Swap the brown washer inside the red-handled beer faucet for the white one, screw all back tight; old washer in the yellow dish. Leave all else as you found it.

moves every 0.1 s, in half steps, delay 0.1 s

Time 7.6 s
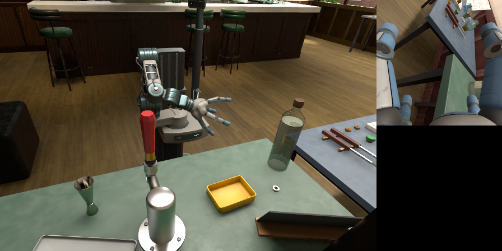C533 R545638484591541511521480404160t500407658i593500658m500593658r407500658e454582522

hold
R500496500
R500486500e500486500
R500472500e500470500
R500458500e500458500
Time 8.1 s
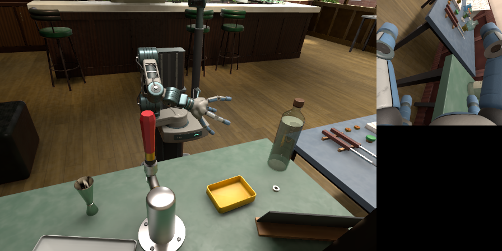C533 R545636484591541511521480404160t500407658i593500658m500593658r407500658e454581523

R500450500e499456502
R500446500e498456504
R500452500e499456502
R500456500e500456500
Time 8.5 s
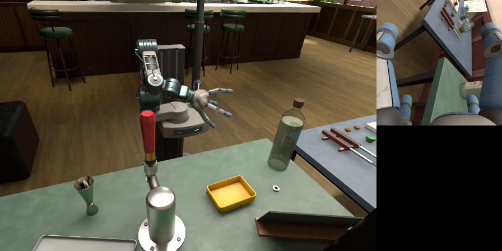C533 R545626484591541511521480404160t500407658i593500658m500593658r407500658e454572523

R500456500e500456500
R500456500e500456500
R500456500e500456500
R500458500e500456500
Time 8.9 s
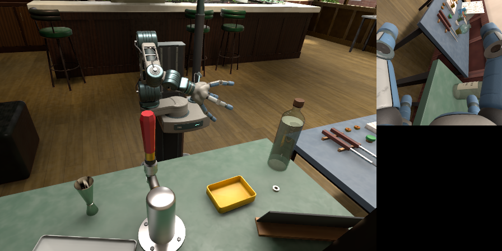C533 R545616484591541511521480404160t500407658i593500658m500593658r407500658e454562523

R500458500e500456500
R500458500e501456498
R500460500e502456496
R500470500e502458495
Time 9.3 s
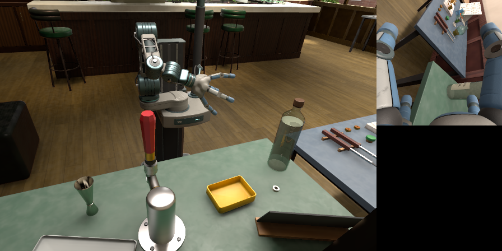C533 R545606484591541511521480404160t500407658i593500658m500593658r407500658e454551523

R500486500e502476495
hold
hold
hold
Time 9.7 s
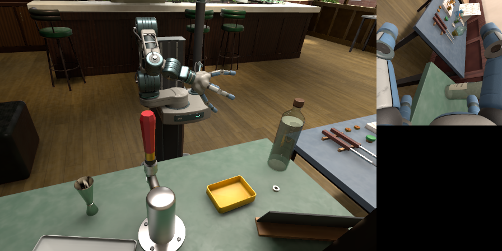C533 R545605484591541511521480404160t500407658i593500658m500593658r407500658e454548522

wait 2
R501496498
R501492492499502502500
R503486479498504505500
R504478467496506509500
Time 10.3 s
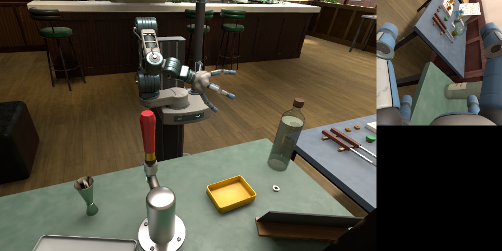C533 R545604484590541511521480404160t500407658i593500658m500593658r407500658e454548523

R508466453492510512500
R508452442492516512500
R508434433492524512500e510500517
R508416427491530511500e516502523
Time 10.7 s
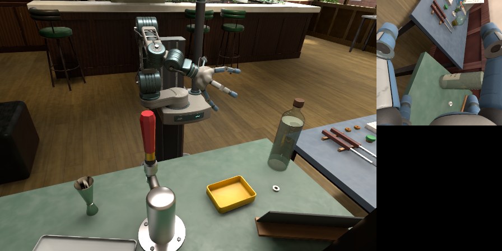C533 R546597474587548503516477404160t500407658i593500658m500593658r407500658e454548524

R511396426490536509500e517508525
R508372433489544504500e517512530
R499348447489552495500e521520536
R491328461492558483500e525526542
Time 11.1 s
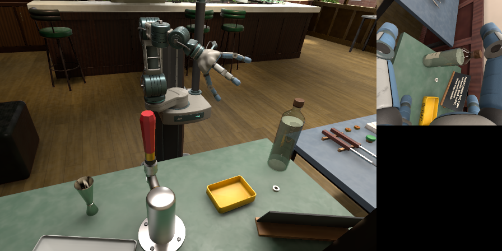C533 R547576459582553478493472404160t500407658i593500658m500593658r407500658e458549528

R465326467495568476500e531530542
R416352452501582474500e540528542
R363398428511594476500e552522536
R322440423520602476500e558514526
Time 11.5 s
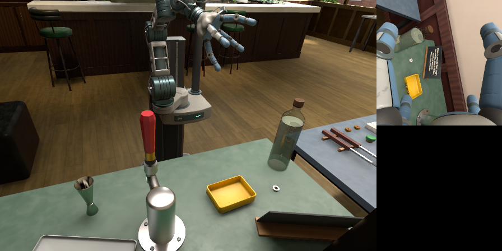C533 R538542449568542440446474420160t500407658i593500658m500593658r407500658e464554536

R304462443523604473500e564510520
R316474479524602467500e569508511
R367486509530596452500e573504498
R446502524535580437500e572498482
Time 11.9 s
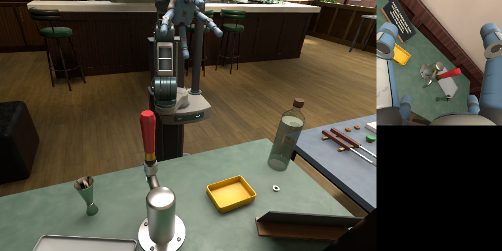C533 R500532437522545414403499475160t500407658i593500658m500593658r407500658e475556539

R517514525534562430500e564492474
R550516525531550435500e557490475
R558516526528540442500
R556516527526534450500
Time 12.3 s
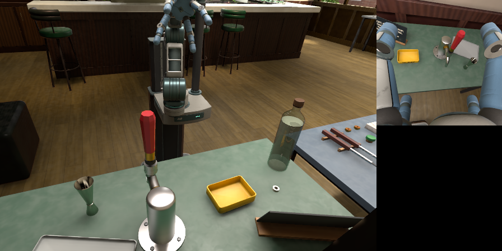C533 R497534443507560420414544526160t500407658i593500658m500593658r407500658e487554535

R549512528523528458500
R541510525520524465500
R530508520516518474500
R522506514511512485500
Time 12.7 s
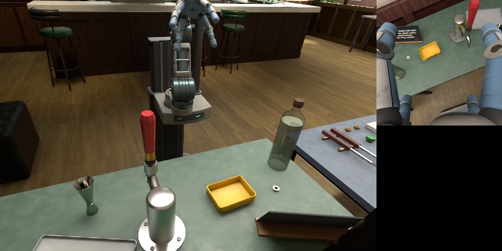C533 R508537449511569429440562551160t500407658i593500658m500593658r407500658e495553533

R510502507505506494500
hold
R500500500
hold
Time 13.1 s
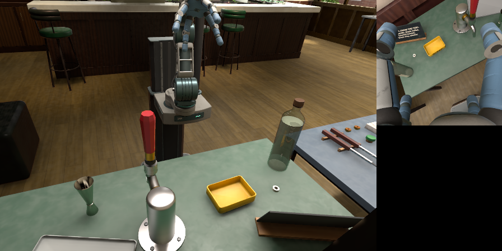C533 R511538451512572431448563557160t500407658i593500658m500593658r407500658e497552532

hold
B500500498
B500500492
B500500482
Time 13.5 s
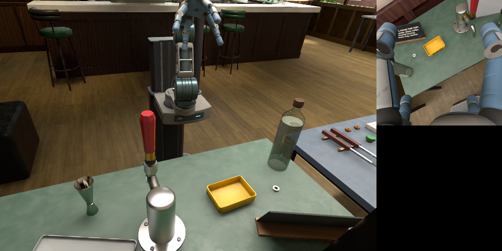C533 R511538451512572431448563557160t500407658i593500658m500593658r407500658e497552532

B500500470
R498500499 B500500459
B500500450
R498500499 B500500443
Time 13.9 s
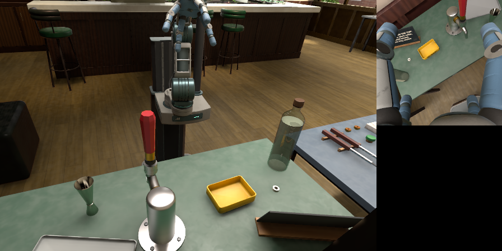C533 R502538449506572431453563561160t500407658i593500658m500593658r407500658e495552532

B500500436
R497500501 B500500430
B500500425
B500500423
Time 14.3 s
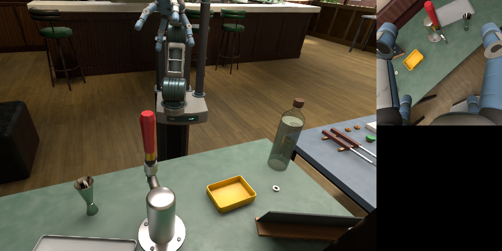C533 R480538448493572431465563569160t500407658i593500658m500593658r407500658e488552530

B500500421
B500500421
B500500423
B500500427
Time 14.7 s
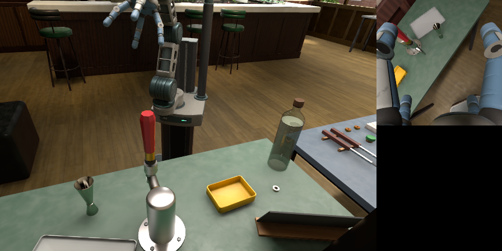C533 R453538452477572434483563575160t500407658i593500658m500593658r407500658e481552530

B500500432
B500500437
B500500445
B500500454
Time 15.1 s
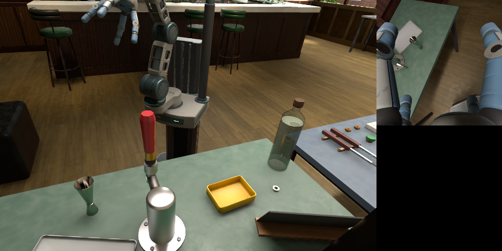C533 R430538461464572441499563577160t500407658i593500658m500593658r407500658e474552532

R501500498 B500500463
B500500473
B500500484
R503500499
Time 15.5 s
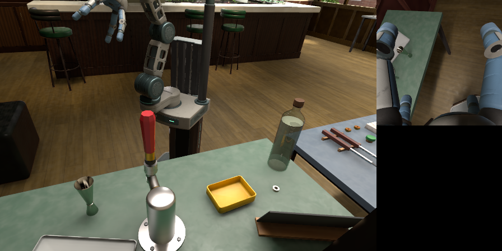C533 R419538468457572445508563577160t500407658i593500658m500593658r407500658e471552533

B505500507
B514500520
B523501533
B531501544
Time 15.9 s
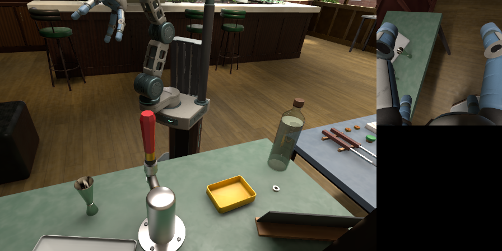C533 R419537466457572445507564577160t500407658i593500658m500593658r407500658e470552530

R503500499 B538502553
B544503562
R502500496 B549503568
B552503571
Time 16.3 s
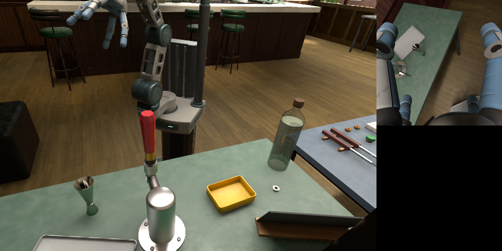C533 R428538441467572439495563577160t500407658i593500658m500593658r407500658e468552514

B554504574
B555504576
B554504572
B550503568
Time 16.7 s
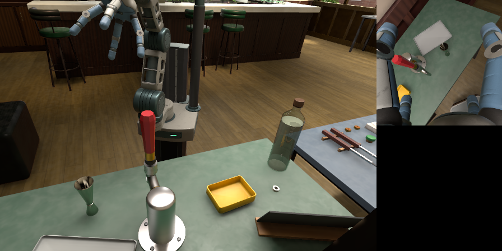C533 R448538410482572433477563574160t500407658i593500658m500593658r407500658e470552490

B546503563
B541503556
B534502546
B526501534
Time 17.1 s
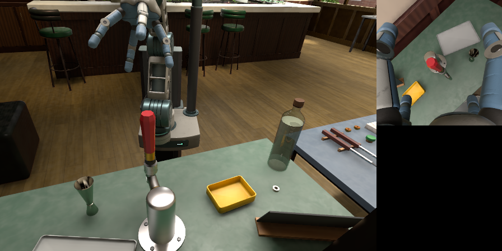C533 R470538387495572431463563568160t500407658i593500658m500593658r407500658e476552470

R497498503 B518501523
B509501513
R497500501
hold
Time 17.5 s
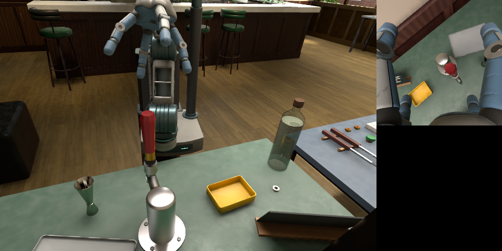C533 R480538378501572431458563565160t500407658i593500658m500593658r407500658e480552461

hold
hold
R498504490507502499500t500507500i493500500m500493500r507500500 B500500500
R495508482514502498500t500512500i488500500m500488500r512500500
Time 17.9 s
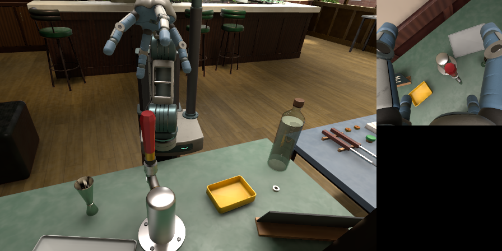C533 R480538378501572430458563565160t500407658i593500658m500593658r407500658e480552462

R494516475516502498500t500511500m500488500e509486460
R495524476516502498500t500511499i489500499m500489499r511500499
R497532481516504498500t500511500i489500500m500489500r511500500
R496538480516504498500t500511500i489500500m500489500r511500500
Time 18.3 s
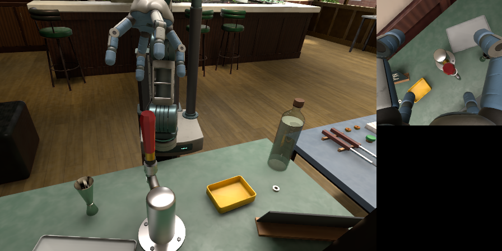C533 R478541375501579439460557572142t500420658i581500658m500580658r419500658e480550454

R493542482518504499500t500512500i488500500m500488500r512500500
R496542485518504499500t500512500i489500500m500489500r511500500
R499540488516504498500t500512500i489500500m500489500r511500500
R498538490516504498500t500512500i489500500m500489500r511500500
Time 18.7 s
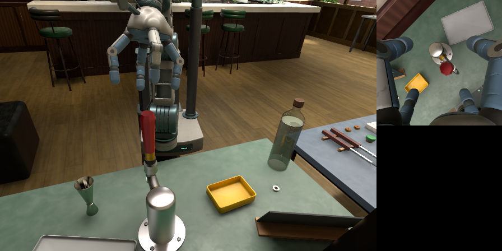C533 R477550371500586449463547580114t500435658i568500658m500567658r433500658e481549451

R497536492516504498500t500512500i488500500m500488500r512500500
R499534493518504499500t500512500i488500500m500488500r512500500
R500528496518504499500t500512500i488500500m500488500r512500500
R499524497516504498500t500505500i488500500m500488500r512500500
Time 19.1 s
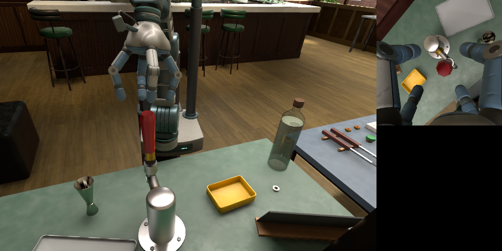C533 R477558370500592460466538586086t500449658i555500658m500554658r446500658e482548448

R498522499516502498500t500505500i495500500m500495500r505500500
R499518497515502500500t500503500i494500500m500494500r506500500
R501510498511502500500t500504499i495500499m500495499r505500499
Rt500510497i484500496m500484496r516500496
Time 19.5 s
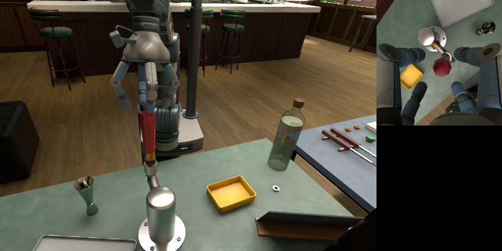C533 R477562370500596471468528591069t500457658i545500658m500545658r455500658e482548443

R499500502t500501500i498500500m500498500r502500500
Rt500498501
hold
R501510498504500500500
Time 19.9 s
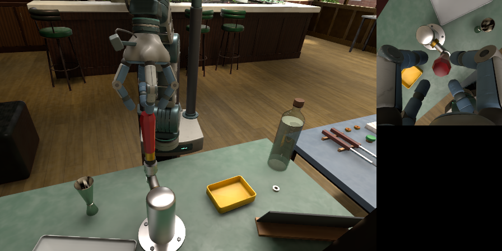C533 R477563370499596473468526591058t500461657i538500657m500538657r462500657e483548442

R501526498511500500500m500502500
R501544498517500501500
R501560498518500499500
R500568500518500499500e496500498
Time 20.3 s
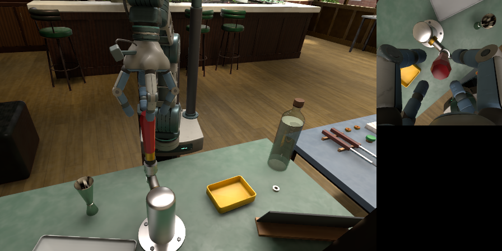C533 R477570369499598481468518593064t500459658i541500658m500541658r459500658e483547440

R498568499520500500500e495500496
R499562497520500500500t500511500i495500500m500489500r505500500
R502554496518500499500
R501542498513500499500t500506500i495500500m500495500r506500500
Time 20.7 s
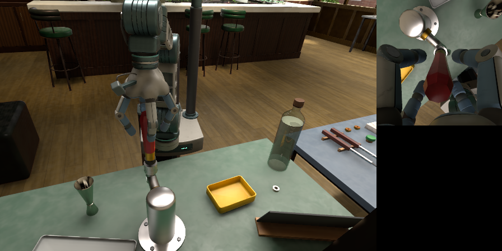C533 R477582369500600493468506595061t500461658i540500658m500540658r460500658e483547439

R498528499t500506500i494500500m500495500r506500500
R500516500t500506500i495500500m500495500r505500500
R501506503500500500500i495500500r505500500
Rt500506500i495500500m500495500r505500500
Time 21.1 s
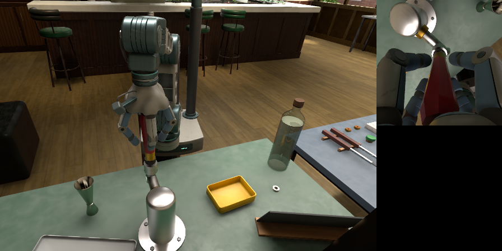C533 R477589369500600499468501595041t500471658i533500658m500531658r467500658e483547438

Rt500506500i495500500m500495500r505500500
Rt500503500i495500500m500495500r505500500
Rt500500499i495500500m500495500r505500500
Ri495500500m500499500r505500500
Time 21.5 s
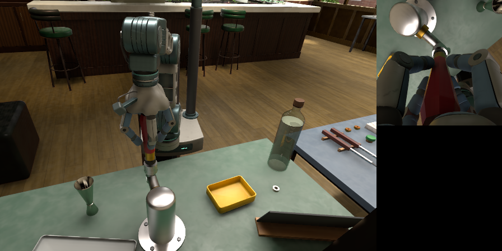C533 R477589369500600499468501595031t500476658i528500658m500526658r472500658e483547438

R498500499i494500500m500500499r505500500
Ri499500499m500498499r501500499
R500500500500492500500t500511496i485500493m500483493r515500493
R500500500500454500500t500521489i470500482m500467482r530500482
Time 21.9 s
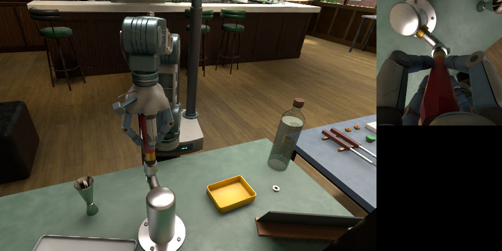C533 R477589370500600499468500595032t500475658i525500658m500526658r475500658e483547438

R500500500500414500500t500529482i457500470m500456469r542500470
R498498499500392500500
R498498499500386500500
R498498499500386500500t500527484
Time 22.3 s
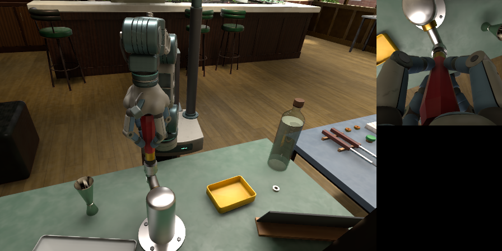C533 R477589370500600500426500567027t500477656i523500657m500523657r477500657e480547438

R498498499500386500500
R498498499500388500500
R498498499501388498500e467500496
R499498497501388498500
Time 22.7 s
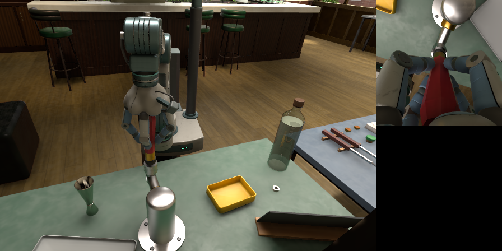C533 R477589370499600500400499492027t500477656i523500657m500523657r477500657e475547438

R499498497501386498500
R499498497500386500500
R499498497500388500500
R499498497500388500500
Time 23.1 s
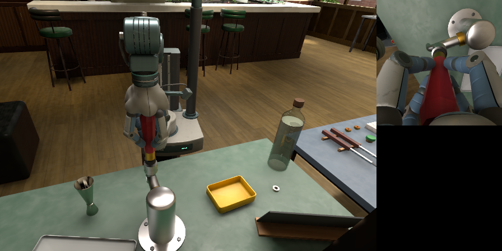C533 R477589370500600500438500421027t500477656i523500657m500523657r477500657e469547437

R499498497501388498500
R500498496501388498500
R500498496500388500500
R502498496500386500500
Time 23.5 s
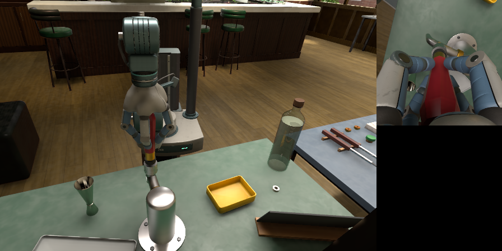C533 R477589370500600500514500401027t500477656i523500657m500523657r478500657e465547437

R502498496500386500500
R501498498500386500500
R501498498500388500500
R501498498500388500500
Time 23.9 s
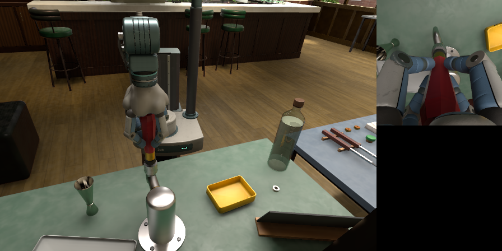C533 R477589369500600500582500443027t500477656i523500657m500523657r478500657e461547436

R501498498500388500500
R501498498499386502500
R503498499497386501500
R503498499500388500500
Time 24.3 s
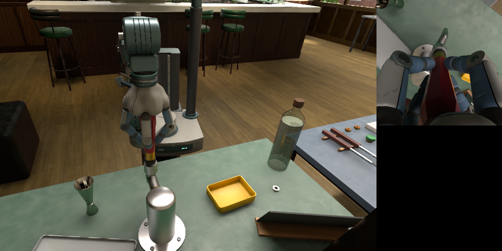C533 R477589369500600500598500521027t500477656i523500657m500523657r478500657e458548435

R500498500500388500500
R500498500500388500500
R500498500498386499500t500521489i467501479m500466478r532501479
R500498500498386499500t500507497i488500495m500487495r512500495
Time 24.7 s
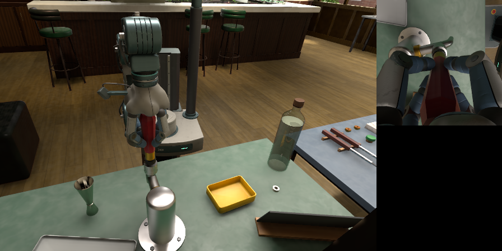C533 R477589369500600500552500585027t500477656i523500657m500523657r478500657e456548434

R500498500500394500500t500499500i501500500m500501500r499500500
R500498500500434500500t500497500i503500500m500503500r497500500
R500498500500474500500t500495500i505500500m500505500r495500500
Rt500493500i506500499m500507499r493500499
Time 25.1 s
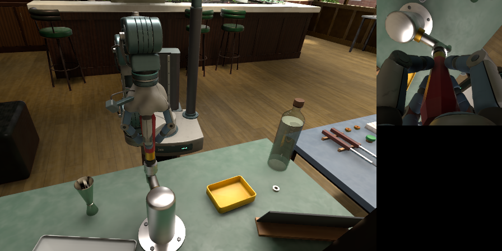C533 R477589369500600500485499599032t500475657i526500658m500526658r475500657e455548433

R500500500t500495501i505500500r494500500
Ri503500500m500503500
R500500500500526500500
R500500500500570500500
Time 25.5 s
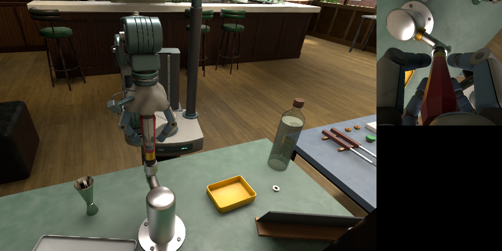C533 R477588369500600500483500599044t500469657i531500657m500532657r469500657e455548433

R500500500500602500500e499500502
R500500500500614500500
R498500499500616500500
R500500500500616500500
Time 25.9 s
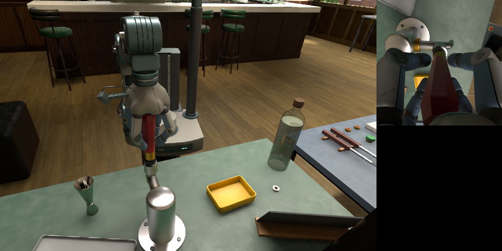C533 R477588370500600500545500590044t500469658i531500657m500532658r468500657e455548434

R502500501500614500500
R500500500500614500500
R500500500500614500500
R500500500502616501500
